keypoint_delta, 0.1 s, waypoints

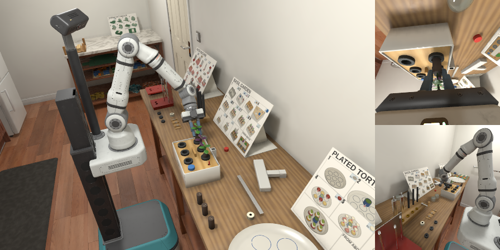R -26 786 1223, 16 74 -65, 97 0 24, 23. Base. Camera 920, -5 51 86, 100 10 0

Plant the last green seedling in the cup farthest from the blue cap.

R499511500506500502496500499 B500500500
